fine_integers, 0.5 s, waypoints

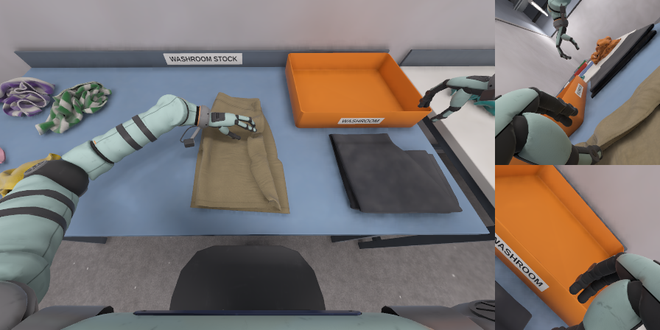R 513 -480 963, 0 0 -100, 100 0 0, 40, tips 13 13 105, 18 66 106, 3 65 105. L 525 20 851, 5 -50 -86, -9 86 -50, 46, tips 17 -28 105, 18 -88 104, 3 -84 105. Base. Head 0 49. Camera 178 -1 1273, 48 0 -88, 0 -100 0
51276,-48001,96253,-22197,-22206,-38,3958,1284,1337,10472,1780,6566,10551,338,6544,10517,52478,2043,85099,-1558,30051,-8112,4572,1741,-2804,10483,1776,-8846,10443,323,-8427,10544,0,0,0,2,8493

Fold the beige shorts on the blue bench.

51262,-48000,96248,-22195,-22205,-33,3943,1287,1273,10466,1752,6606,10550,306,6602,10548,52546,426,82918,-1600,30029,-8086,4581,1734,-2746,10482,1765,-9043,10329,320,-8392,10571,-1,1,2,-4,8493
